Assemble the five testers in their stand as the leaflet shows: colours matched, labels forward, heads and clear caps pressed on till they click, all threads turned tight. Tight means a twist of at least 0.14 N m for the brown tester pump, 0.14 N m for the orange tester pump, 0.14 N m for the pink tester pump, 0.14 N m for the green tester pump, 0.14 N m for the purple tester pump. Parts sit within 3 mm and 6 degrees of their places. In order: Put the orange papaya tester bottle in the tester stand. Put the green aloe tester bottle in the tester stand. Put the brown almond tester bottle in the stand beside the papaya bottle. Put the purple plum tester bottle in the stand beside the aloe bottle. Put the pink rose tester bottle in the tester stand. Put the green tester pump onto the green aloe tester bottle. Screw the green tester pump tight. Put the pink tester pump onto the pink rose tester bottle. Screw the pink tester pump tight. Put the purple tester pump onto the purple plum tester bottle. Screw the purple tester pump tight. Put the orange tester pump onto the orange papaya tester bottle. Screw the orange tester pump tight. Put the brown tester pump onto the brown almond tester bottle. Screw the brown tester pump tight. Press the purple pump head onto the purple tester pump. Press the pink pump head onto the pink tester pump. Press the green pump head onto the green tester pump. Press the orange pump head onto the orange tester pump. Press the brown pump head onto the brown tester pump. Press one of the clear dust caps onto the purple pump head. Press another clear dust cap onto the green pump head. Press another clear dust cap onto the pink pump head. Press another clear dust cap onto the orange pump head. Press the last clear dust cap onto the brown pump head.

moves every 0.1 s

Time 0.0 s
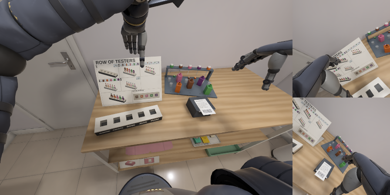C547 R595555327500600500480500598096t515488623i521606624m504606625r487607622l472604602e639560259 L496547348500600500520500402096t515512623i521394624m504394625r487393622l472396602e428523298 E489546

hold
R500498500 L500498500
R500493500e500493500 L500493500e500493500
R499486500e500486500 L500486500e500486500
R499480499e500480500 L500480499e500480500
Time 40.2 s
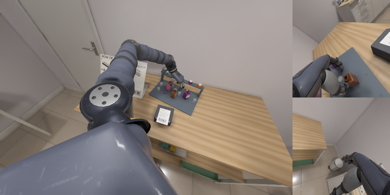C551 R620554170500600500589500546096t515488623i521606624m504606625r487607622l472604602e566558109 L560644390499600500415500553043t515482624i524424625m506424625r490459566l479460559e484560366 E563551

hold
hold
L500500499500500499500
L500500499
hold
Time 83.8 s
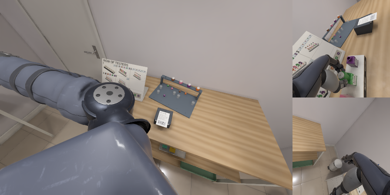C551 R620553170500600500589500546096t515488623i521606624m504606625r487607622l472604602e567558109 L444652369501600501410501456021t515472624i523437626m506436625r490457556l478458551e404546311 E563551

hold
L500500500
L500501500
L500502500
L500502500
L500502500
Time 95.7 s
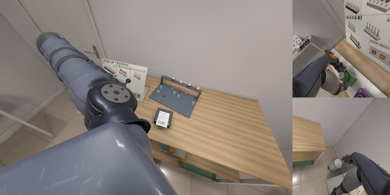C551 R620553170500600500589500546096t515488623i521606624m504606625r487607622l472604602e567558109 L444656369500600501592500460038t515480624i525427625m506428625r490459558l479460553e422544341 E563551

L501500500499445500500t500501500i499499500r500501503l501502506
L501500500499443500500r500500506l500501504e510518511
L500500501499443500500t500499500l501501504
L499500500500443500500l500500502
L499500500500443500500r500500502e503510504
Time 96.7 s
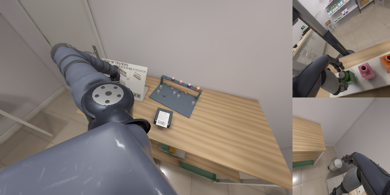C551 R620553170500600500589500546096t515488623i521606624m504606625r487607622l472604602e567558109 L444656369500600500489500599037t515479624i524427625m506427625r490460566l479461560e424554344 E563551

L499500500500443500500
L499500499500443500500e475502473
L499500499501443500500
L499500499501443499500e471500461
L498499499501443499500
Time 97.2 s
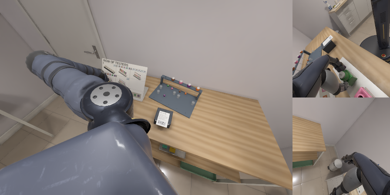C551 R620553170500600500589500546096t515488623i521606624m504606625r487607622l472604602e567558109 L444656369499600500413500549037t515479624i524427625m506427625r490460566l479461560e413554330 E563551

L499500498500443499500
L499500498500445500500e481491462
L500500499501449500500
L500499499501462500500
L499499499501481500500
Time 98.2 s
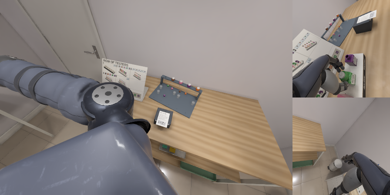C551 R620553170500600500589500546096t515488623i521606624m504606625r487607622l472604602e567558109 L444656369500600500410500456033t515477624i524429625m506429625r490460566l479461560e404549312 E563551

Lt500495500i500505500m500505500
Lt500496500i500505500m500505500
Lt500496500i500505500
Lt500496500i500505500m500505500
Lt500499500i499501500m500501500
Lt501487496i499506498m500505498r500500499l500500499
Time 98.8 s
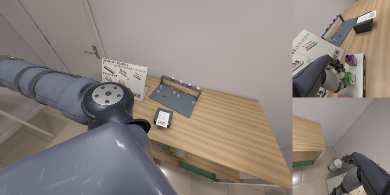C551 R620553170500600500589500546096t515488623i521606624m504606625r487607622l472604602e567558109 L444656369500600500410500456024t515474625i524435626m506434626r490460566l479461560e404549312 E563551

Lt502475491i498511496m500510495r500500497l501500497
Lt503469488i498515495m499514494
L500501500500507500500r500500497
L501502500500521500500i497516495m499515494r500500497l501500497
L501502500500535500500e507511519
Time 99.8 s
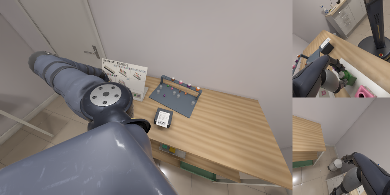C551 R620553170500600500589500546096t515488623i521606624m504606625r487607622l472604602e567558109 L444657369500600500417500556020t516471624i524436625m506436625r491460558l479461553e413555331 E563551

L501501500500554501500
L500501500500554501500e524499528
L500502500499554501500r500499499l500499499
L500502500499554501500
L501501500500555501500e513498513
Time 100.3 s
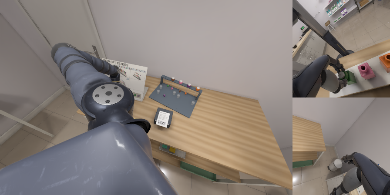C551 R620553170500600500589500546096t515488623i521606624m504606625r487607622l472604602e567558109 L444656369500600500510500599020t516471624i524436625m506436625r490459557l478459552e425554344 E563551

L500501500500555500500r500499499l500499499
L500502500500554500500
L500502500500554501500e502497502
L501502500500554501500
L500502500500554500500
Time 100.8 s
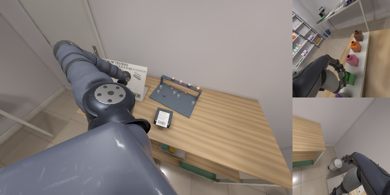C551 R620553170500600500589500546096t515488623i521606624m504606625r487607622l472604602e566558109 L444657369500600500589500546020t515471624i524436625m506435625r490458556l478458551e426552346 E563551

L500502500500554500500
L500502500500554500500e492490492
L500502500500552500500
L500502499500549500500
L500502499500541500500t498471488m499513495r499499500
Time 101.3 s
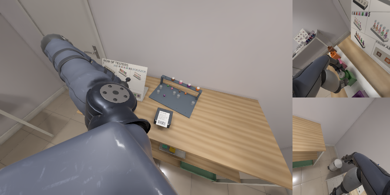C551 R620553170500600500589500546096t515488623i521606624m504606625r487607622l472604602e567558109 L444657369499600500590501457020t521471624i523435626m506437624r490458556l478458551e423546343 E563551

L501501500500529499500e494491492
L501501501500517499500t493471489i499517494m500510496
L501501501500508499500
hold
L501502500500501500500t491472489
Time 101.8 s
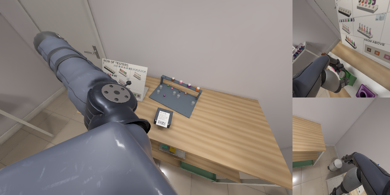C551 R620553170500600500589500546096t515488623i521606624m504606625r487607622l472604602e567558109 L444657369500600500580500440019t521470624i525435626m505438624r489457556l478458551e422543340 E563551

hold
hold
L501501501500503499500
L501501501500505499500t492472489
hold
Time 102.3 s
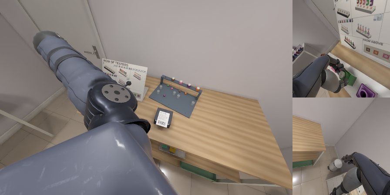C551 R620553170500600500589500546096t515488623i521606624m504606625r487607622l472604602e567558109 L444657369500600501577500437019t519470624i525436625m505438624r489457556l478458551e422543340 E563551

L501501501499502500500
Lt492471488i497516494
hold
Lt496479493i497512496m501508497
Lt498492498i499504499m500503499
Lt501501500i500499500m500499500
L501500501t500502500i501498500m500498500
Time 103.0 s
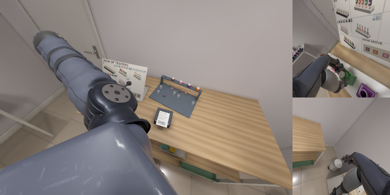C551 R620553170500600500589500546096t515488623i521606624m504606625r487607622l472604602e567558109 L444657369500600500577500436022t519472624i525434626m505437624r489457556l478458551e422543340 E563551

L501497501t499503500i500497500m500496500
L500487500t499504500i500496500m500496500
L502477500t498507500i499494500m500492501r500502504l500501504
L515474505501503500500t498505500m501493501r500501503l500501503e492492489
L531477511500505500500t498503500i499498500r500502507l501502506e500501500
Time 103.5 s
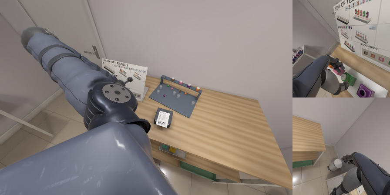C551 R620553170500600500589500546096t515488623i521606624m504606625r487607622l472604602e567558109 L449648371500600501575500434036t517479624i524427626m505428625r490459559l478459554e419539336 E563551

L544486516500507500500t498501500l501500503e510509514
L551495519500508500500r500500504l500500503e517516523
L554499521500509500500r500500502l500500502e521520526
L554498521500509500500r500500502
L553497519500508500500
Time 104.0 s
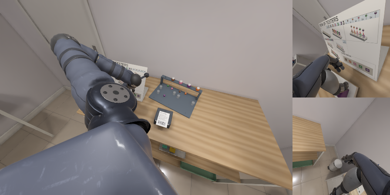C551 R620553170500600500589500546096t515488623i521606624m504606625r487607622l472604602e567558108 L475645381500600500564500423037t515480624i524427626m506427625r490460565l478460558e428547346 E563551

L553497518500508500500r500500502l501500501
L553498519500509500500
L554498520500509500500
L554498520500509500500l500501501
L553498520501509499500
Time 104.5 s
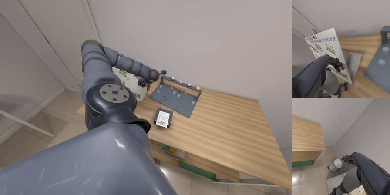C551 R620553170500600500589500546096t515488623i521606624m504606625r487607622l472604602e566558109 L504644391499600500551500414037t515480624i524427626m506427625r490460566l478461559e445556358 E563551

L552497519501508499500
L553497519500508500500
L554497519500509500500l501500500
L554497520501509500500e541509509
L553498520501509499500e542507507
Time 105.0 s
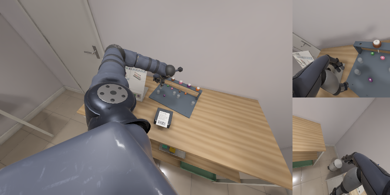C551 R620553170500600500589500546096t515488623i521606624m504606625r487607622l472604602e567558109 L532642402499600500537500407037t515480624i524427626m506427625r490460566l479461560e465564365 E563551

L553497520501509499500e544506505
L552498519500508500500e544508502
L553497519500508500500
L553497519501509499500
L553497519501509499500
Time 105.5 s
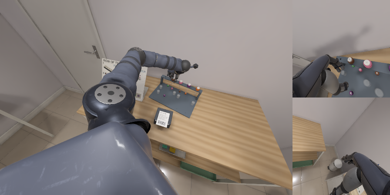C551 R620553170500600500589500546096t515488623i521606624m504606625r487607622l472604602e567558109 L561641413500600500522500402037t515480624i524427626m506427625r490460566l479461560e489567365 E563551

L552498519501509500500
L549500518501508500500
L535508513501505499500
L518515507501503499500
L505513503
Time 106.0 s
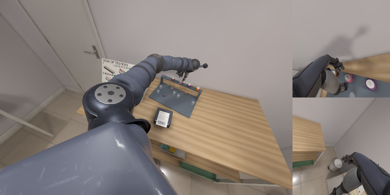C551 R620553170500600500589500546096t515488623i521606624m504606625r487607622l472604602e566558109 L579644419500600500511500401037t515480624i524427626m506427625r490460566l479461560e512572359 E563551

hold
hold
L499501500500500500500
hold
hold
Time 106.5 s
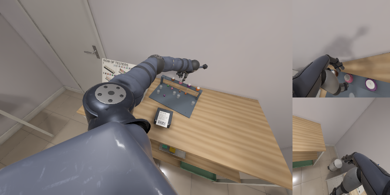C551 R620553170500600500589500546096t515488623i521606624m504606625r487607622l472604602e567558109 L579645420500600500511500401037t515480624i524427626m506427625r490460566l479461560e513573358 E563551

L501509499t500502500i500498500m500498500
L502518499
L501522499
L501519500
L500513500
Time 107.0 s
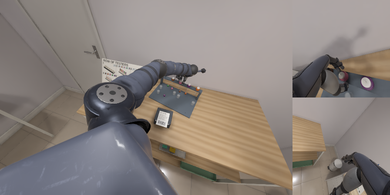C551 R620553170500600500589500546096t515488623i521606624m504606625r487607622l472604602e567558109 L580653419500600500511500401041t515481624i524426626m506425625r490460566l479461560e516577356 E563551

hold
hold
hold
hold
Lt500495500i500505500m500504500
Li500506500m500505500
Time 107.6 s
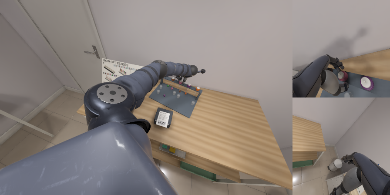C551 R620553170500600500589500546096t515488623i521606624m504606625r487607622l472604602e567558109 L580654419500600500511500401040t515481624i524426626m506426625r490460566l479461560e517578355 E563551

Lt500495500i500506500
Lt500496500i500506500m500505500
Lt500496500i500506500m500505500
Lt500496500i500506500m500505500
Lt500496500i500506500m500505500
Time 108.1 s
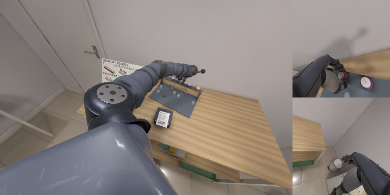C551 R620553170500600500589500546096t515488623i521606624m504606625r487607622l472604602e567558109 L580654419500600500511500401025t515475624i524435626m506433625r490460566l479461560e517578355 E563551

Lt500501500i500501500m500505500
Lt500496499i499504499m500502499
Lt501487497i498507498m500504498r500500498l500500498
Lt502478493i498511496m500507496r500500497
Lt501483495i499509497m500506497l501500497
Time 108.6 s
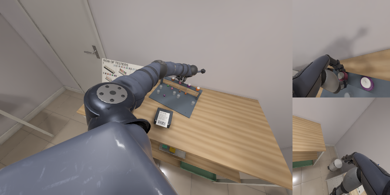C551 R620553170500600500589500546096t515488623i521606624m504606625r487607622l472604602e567558109 L580654419500600500511500401021t515473624i524437626m506436625r490460565l479461558e517578355 E563551

L500498499t502483495i499510496m500508497r500500497l501499497
L500488500i498511497r500500497
L500475501l501500498
L500463500t502482495r500500497l500500498
L498457499500499500500m500509497l500500498
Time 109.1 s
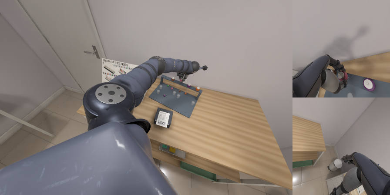C551 R620553170500600500589500546096t515488623i521606624m504606625r487607622l472604602e567558109 L580645419500600500511500401021t515472624i524438626m506436625r490460561l479461555e513573358 E563551

L492458498500492500500t502481495i498511496r500499497l500500498
L484466495499484500500t503479494i498512496m500510496r500499497l500499498
L474481492499474500500t503477493i498513496m499511496
L465494490500465500500m499510496r500499498
L461501489500461501500l500499499
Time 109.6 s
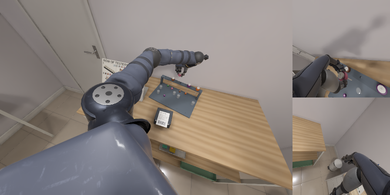C551 R620553170500600500589500546096t515488623i521606624m504606625r487607622l472604602e567558109 L569630416501600501546500411020t515472624i525438626m506436625r490459557l478459552e507566362 E563551

L461502488499461501500r500499499
L461502488499461500500
L461501488499460500500
L460501488499460501500
L461502488499461501500
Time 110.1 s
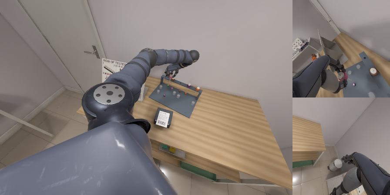C551 R620553170500600500589500546096t515488623i521606624m504606625r487607622l472604602e567558109 L549631410500600500593500463020t515472624i525438626m506436625r490458556l478459551e503567363 E563551

L461502489500461501500
L461501489499460501500e482497503
L460501488499460501500e479493505
L460501488499460500500e473496505
L460502488499460500500e468498504
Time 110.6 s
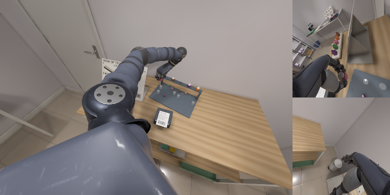C551 R620553170500600500589500546096t515488623i521606624m504606625r487607622l472604602e567558109 L528631403500600500595500533020t515472624i525438626m506436625r490458556l478459551e492567365 E563551

L460501488499460500500e464497503
L461501488499461500500
L460501489499461500500
L460501489499460500500
L461501488499460500500
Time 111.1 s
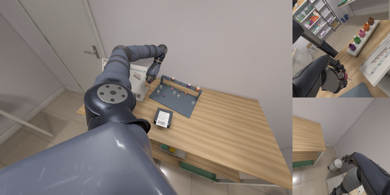C551 R620553170500600500589500546096t515488623i521606624m504606625r487607622l472604602e566558109 L510631398500600500556500583020t515472624i525438626m506436625r490458556l478459551e470565365 E563551

L461501488499460500500
L460500488499460499500
L460500488500460499500
L461500488500460500500
L461501489499460500500
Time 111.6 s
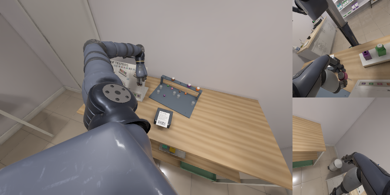C551 R620553170500600500589500546096t515488623i521606624m504606625r487607622l472604602e567558109 L488632391500600499481501598020t515472624i525438626m506436625r490458556l478459551e445555358 E563551

L461501489499460499500t504477493i497513495r500499499e458474474
L460500489500460499500
L460500488500461499500
L460500488500461499500
L461500488500461499500e469479465
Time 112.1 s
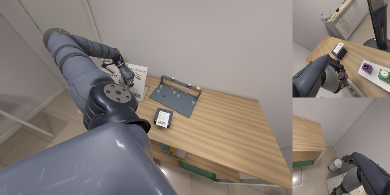C551 R620553170500600500589500546096t515488623i521606624m504606625r487607622l472604602e567558109 L467632384501600499421502561020t516472624i524438626m506437625r490457556l478459551e425541343 E563551

L461500488500461500500e470483462
L462501488500461500500e473485461
L462500489500462500500e476487460
L461500489500462499500
L462500488500462499500
